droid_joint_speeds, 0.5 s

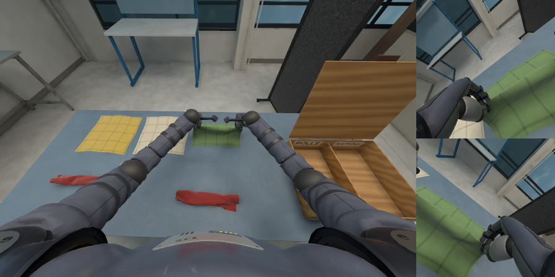R joints 35 21 -40 77 15 -61 35, 652 -173 88, 5 0 -100, 100 -1 5, 0, tips 16 42 123, 21 56 125, 4 56 125, -12 52 121, -28 53 110. L joints 41 7 -46 68 8 -65 42, 656 55 89, 2 0 -100, -100 1 -2, 0, tips 16 -45 122, 21 -58 125, 4 -56 124, -12 -53 122, -27 -55 109. Torso joints 834. Base. Head 0 54. Camera 123 0 715, 58 0 -81, 0 -100 0

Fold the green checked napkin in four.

[0.01, 0.08, 0.05, 0.30, 0.06, -0.27, 0.01, 1.00, -0.002, 0.003, -0.001, -0.001, -0.002, -0.001, 0.000, -0.002, 0.000, 0.000, -0.002, 0.000, 0.000, -0.003, 0.000, 0.01, 0.06, 0.05, 0.32, 0.04, -0.29, -0.02, 1.00, 0.000, 0.000, 0.000, 0.001, 0.005, 0.000, 0.000, 0.000, 0.000, 0.000, 0.003, 0.000, 0.000, 0.002, 0.000, 0.000, 0.000, 0.000, 0.000, 0.00, 0.00]
